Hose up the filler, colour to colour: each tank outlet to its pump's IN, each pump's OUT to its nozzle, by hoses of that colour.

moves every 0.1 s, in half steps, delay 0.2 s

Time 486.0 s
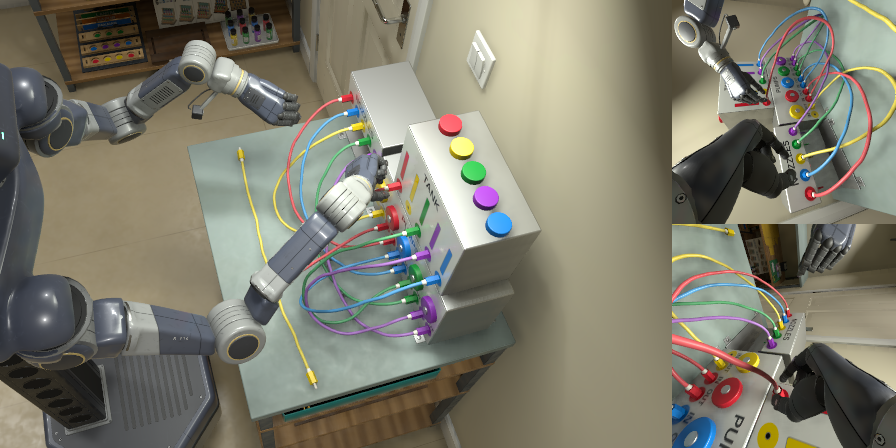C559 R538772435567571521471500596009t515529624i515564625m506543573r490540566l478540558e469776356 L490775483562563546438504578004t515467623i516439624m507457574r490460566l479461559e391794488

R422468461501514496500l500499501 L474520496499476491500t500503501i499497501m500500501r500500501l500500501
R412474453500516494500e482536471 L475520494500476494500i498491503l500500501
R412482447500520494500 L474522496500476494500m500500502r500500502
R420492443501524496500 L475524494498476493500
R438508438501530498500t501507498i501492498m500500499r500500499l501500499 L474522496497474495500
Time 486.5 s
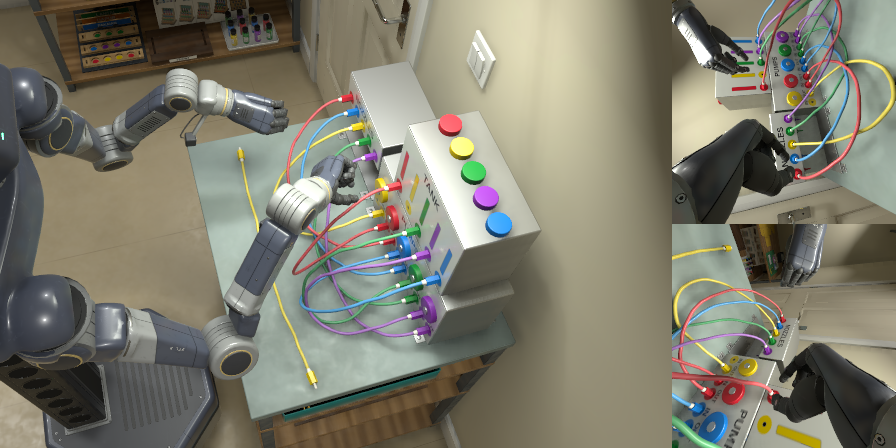C559 R520764425572568514481500598009t515530624i516564625m506543574r490540566l478539559e466782350 L483781483554560559422510562004t515467624i516439625m506457574r490460566l479461559e384805476

R456524434499534497500t500501500i500498500m500501500r500501500l501500500 L474522496499474496500
R472538436498536499500t501510497i501491497m500500499r500500499l500500499 L474524496499476497500
R482546438498536499500t499498501i499503501m500500501r500500501l500500501 L473524498498476499500
R488546439498536499500r500500501 L473524498500474500500
R488546439498536499500r500500501 L471524497499474502500
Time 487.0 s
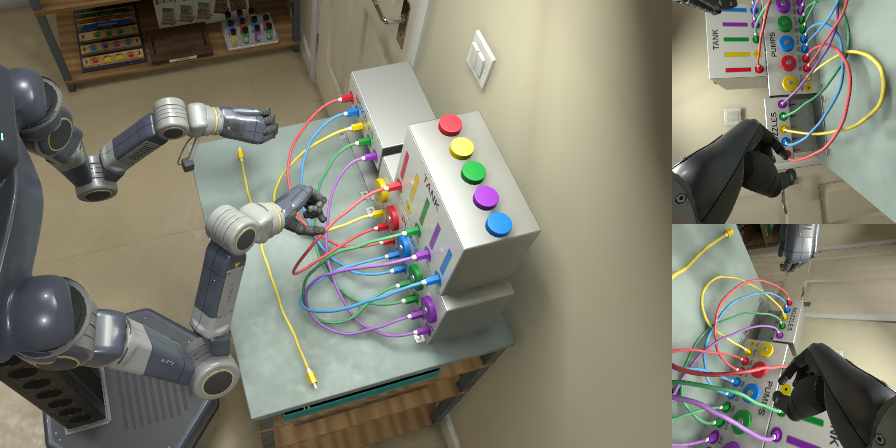C559 R507769408574566492511500599000t516536623i516557624m506544574r490540566l479539559e456794344 L476788483542559569410515542007t515469624i515438625m506456575r490460566l479461559e377812460

R488546439498536499500r500500499 L471524497499474504500
R487546441498536499500r500500499 L471526499498476506500
R487546441498538499500 L471526499500476506500
R488544439500536500500 L473526498499476508500
R490544440500536500500 L473526498498476508500
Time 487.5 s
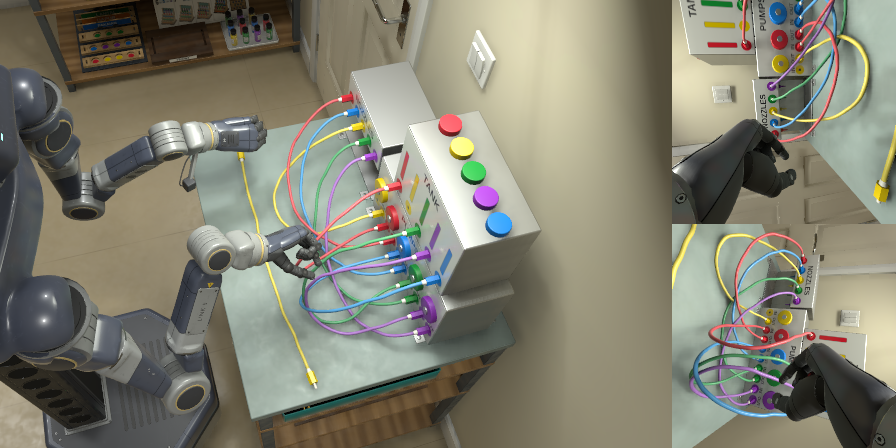C559 R504783390568566467544501590006t515531624i515562625m506543575r490540566l479539560e442805340 L468795483523561576403513519007t515469624i515438625m506456575r490460566l479461559e373814449

R490546440499536497500 L473526500498476508500
R490546440499536497500 L473526500498476508500
R490544440498536499500 L475528500498476508500
R490546440498536499500 L482538503498478508500
R491550443498536499500 L489546507498480506500
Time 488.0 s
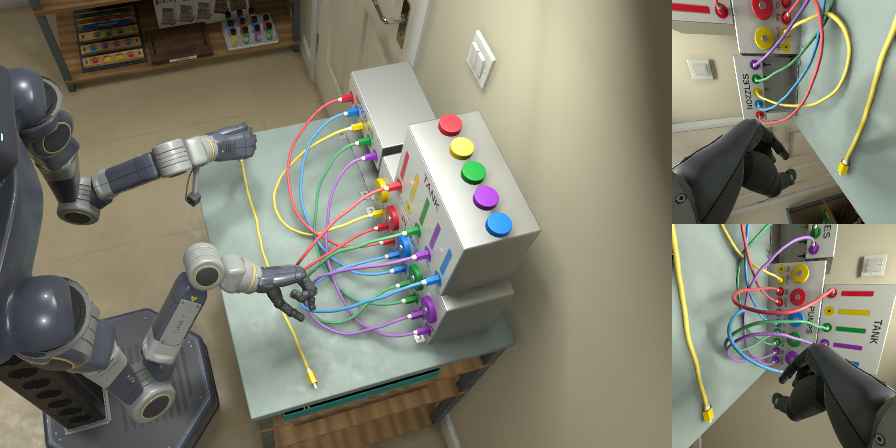C559 R501795373553565446572500570007t515531624i515562625m506543575r490540566l479539560e424812337 L460802483501563577400506496007t515469624i515438625m506456575r490460566l479461559e371814446

R497558449498534499500 L497552510499482504500
R504566461498530499500 L503552509499486504500
R512570476500524500500 L506548508499488502500
R516570488501520498500 L506544508499490502500
R514556494501514498500 L505534506499492502500
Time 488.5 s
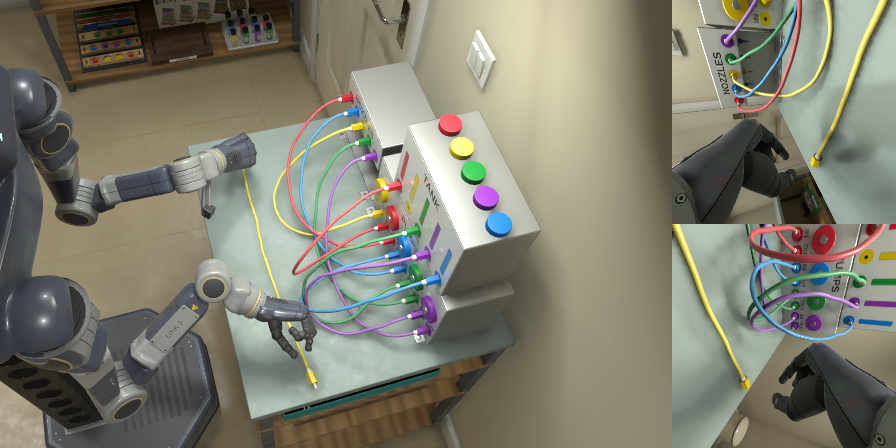C559 R500811359534564431590501544007t515531624i515562625m506543575r490540566l479539560e410814337 L458816485484564575402501479007t515469624i515438625m506456575r490460566l479461559e371814445

R509540499500508500500 L503522505500494500500
R503520499500504500500 L501510503
hold
hold
hold
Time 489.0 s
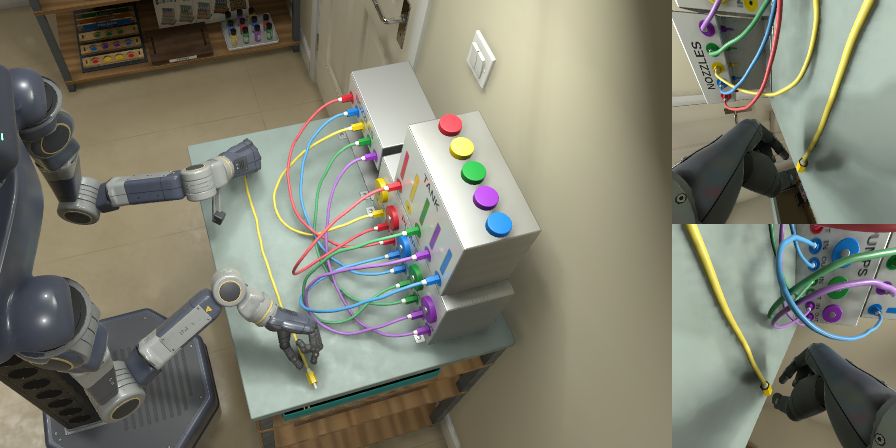C559 R502823358527564428594500535007t515531624i515562625m506543575r490540566l479539560e409814337 L459823486480564574404500473007t515469624i515438625m506456575r490460566l479461559e372814446

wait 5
R499498502 L497500501
hold
hold
R498500499
hold
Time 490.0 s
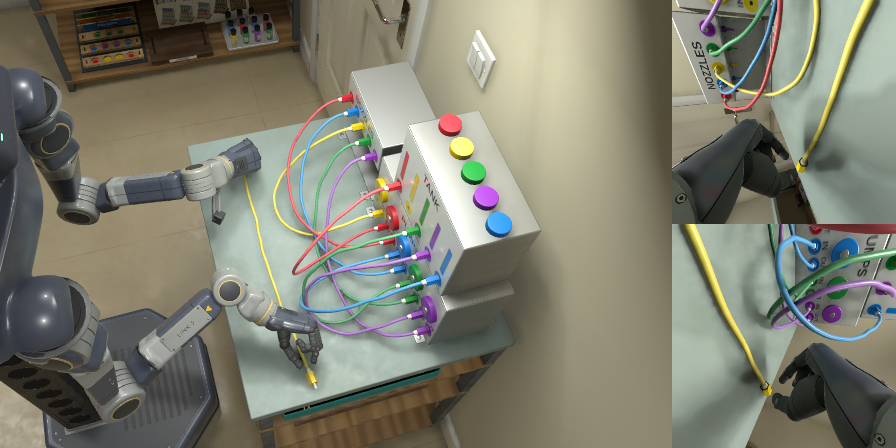C559 R503823358527564428594500535007t515531624i515562625m506543575r490540566l479539560e409814337 L459823486480564574404500474007t515469624i515438625m506456575r490460566l479461559e372814446

hold
R501508498 L497506501
R501516496 L496516505
R502522494 L495524509
R502526492 L495526509
R502524492 L496522505
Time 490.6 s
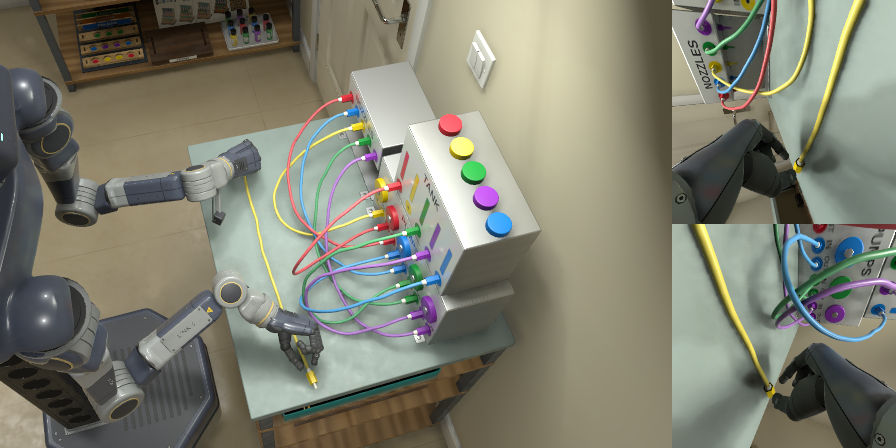C559 R503825358527564428594500535007t515531624i515562625m506543575r490540566l479539560e408814337 L459825487480564574404500474007t515469624i515438625m506456575r490460566l479461559e371814445

R501518496t500504500i500496500 L497518501t500496500i501504500
R499512497t500505500i500495500 L499512502t500495500
R498506499i501495500 L499508502t500495500i501505500
R498504499t500505500i500499500 Lt500499500i500501500
Rt500505500 L496504499t500495498i500506498m500500499r500500499
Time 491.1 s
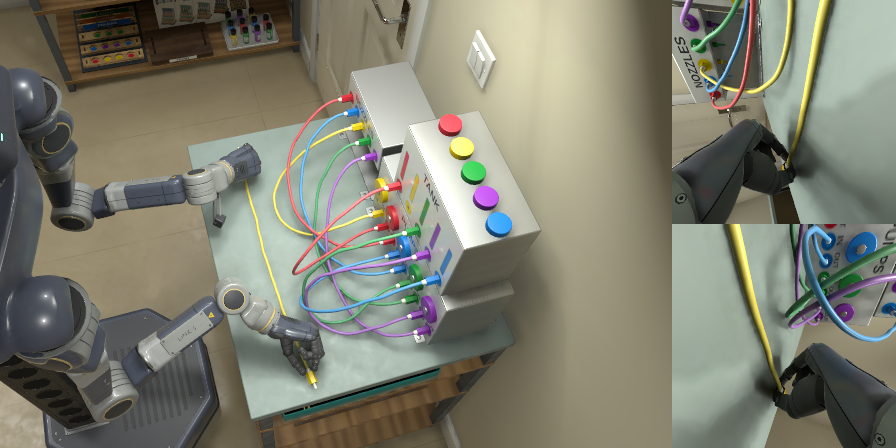C559 R504830356527564428594500535002t515534624i516559626m506543575r490540566l479539560e406814338 L459830488480564574404500474002t515466624i516441625m506457574r490460566l479461559e369814442

Rt500506500 Lt501494498m500500497r500500497l500499498
Lt501493498i502508498l501500497
Rt501506498i501492498m500500499l500500499 Lt501493498i502509497m500500497r500500497l501500497
Rt502513495i503485495m500500497r500500497l501500497 Lt501492498i502510497m500500497r500500497l501499498
Rt502518493i503480493 Lt501491497i502511496m500500497l500499498
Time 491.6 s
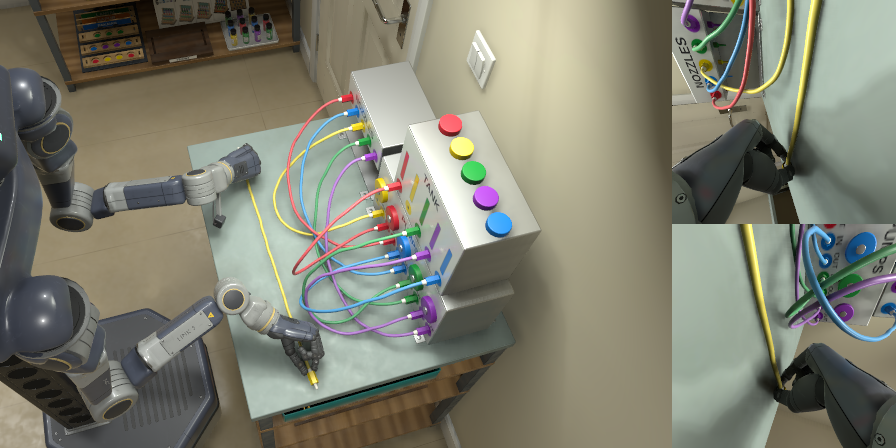C559 R504830357527564428594500535000t514538625i516559626m506543575r490540566l479539560e406814338 L459830488480564574403501474000t515463624i516442625m506456572r490460563l479461557e368814441

Rm500500497r500500497l501501497 Lt501490497i502512496m500500497r500499497l500499498
R496502499m500500497r500500497l501500497 L496502499t501489496i502513495m500500497l500500498
R494492498m500500497r500500497l500500498 L494488498t501488496i502514495m500500497r500499498l500499498
R490476499m500500497r500500497l500500498 L490468497t501486495i502515494m500500497r500499498l500499498
R490452499t502515495i503485495m500500497r500500497l500500498 L492442491500504500500t501489496i502512495m500500497r500499498l500499498
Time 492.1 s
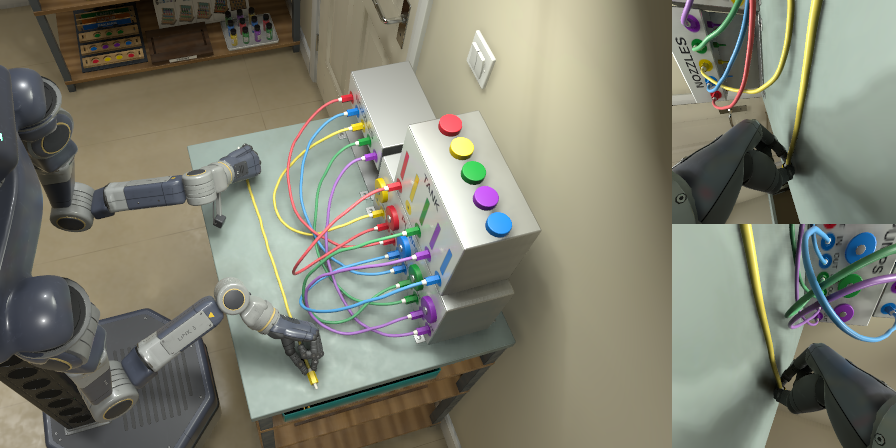C559 R504830357527564428594500535000t515538625i516557626m506544570r490540562l479539555e406814338 L459830488480564574404500474000t516463624i516443625m507456567r490459559l479460554e368814441

R489436501500496500500t501511497i502490497m500500497l500501498 L497428484500510500500t500493498i501508497r500499498
R494426506500488500500t501509497i502491497m500500497r500501498l500501498 L511436472500522500500t500495499i501506498m500499498
R498422512502480501500t501510497i501491497m500500497 L526450464498532499500m500499500
R503420518501474503500m500501498r500502499l500501499 L534456460497536501500e517496531
R508418521501470503500e553492492 L536460461497536501500e521496538
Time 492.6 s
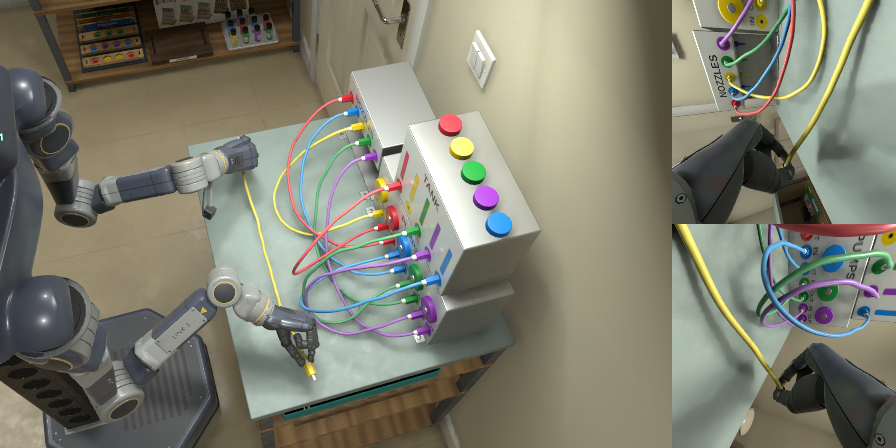C559 R502815358531564430591500541000t515537625i517557626m507544565r490540558l479540552e408814338 L460815484489564576401500486000t515463624i516443625m507455563r490458557l478459552e370814444

R510418522502468501500 L535462463498536499500t500494498i501508498
R510418520502468501500 L536462461498536499500i501507498
R508420521502470501500t501512496i502489496r499501500 L534460460498536499500
R508424521502470501500t501511497i502490497 L535462463498536499500i501507498r499500500
R510432520502468501500i501491497 L535462463498536499500
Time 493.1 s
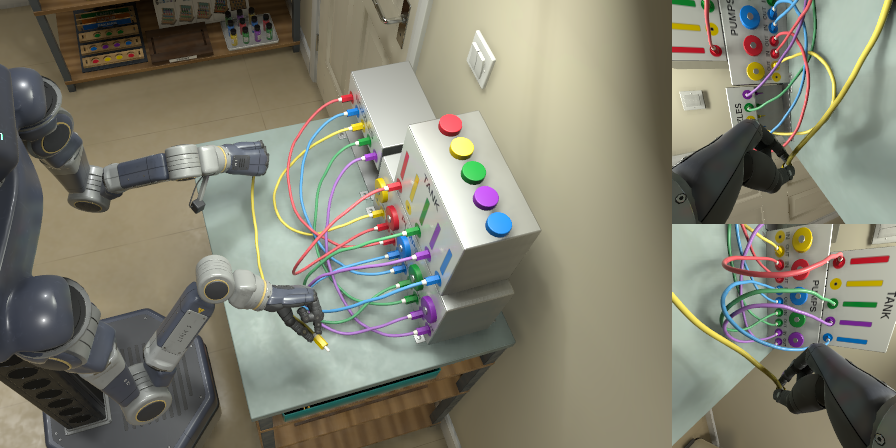C559 R505793364549566443576500566000t515537625i516557626m507545564r490542557l478541552e423812336 L471805473515566574402500520000t515463624i516443625m507455564r490458557l478459552e376813453

R513442519502468501500i501490497 L535464463498538499500t500493498i501508497
R514456517502468501500t501513496i502488496r500500499 L538472468498538499500i501507498
R514468515500468500500t501515495i502486495m500500499 L541484471497536501500t500492498i501509497r500499500
R514478515500468500500t501516494i502485494r500501499 L545500477497536501500t501490497i502510496m500500499
R514482515500468500500t501515495i502486495l500501499 L550512480497536501500t501488496i502512495r500499499
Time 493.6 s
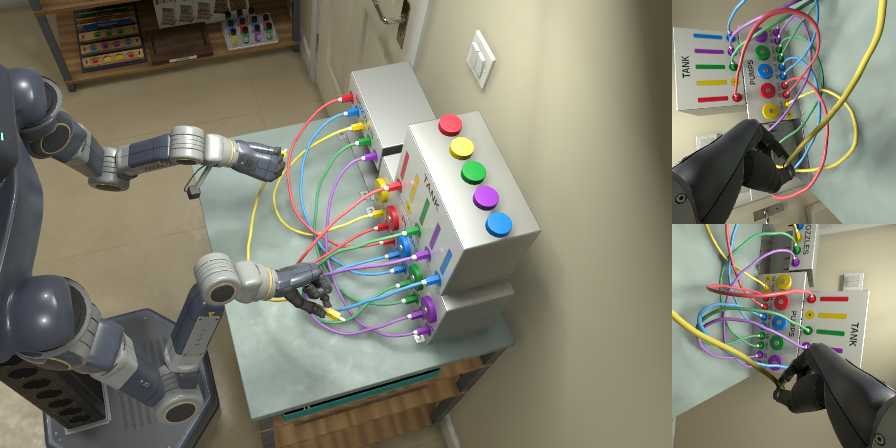C559 R509778370562567459555500583000t515538625i516557626m507545564r490542557l478541552e440805335 L482796464537567565413500550000t515463624i516443625m507455564r490458557l478459552e386809464

R515484513500468500500t501513496i502488496 L551522485497536501500t501487496i502514495e514482534
R516484516502468501500t501510497i502491497 L553528485497538501500t501486495i503515494
R516484516502468501500t501512496i502489496l501500500 L555530486497538501500t501485495i503516494
R517484514500468500500t501511497i502490497l501499501 L555530486497536501500
R517484514500468500500i501490497m500500501r500499500 L555532486497536501500
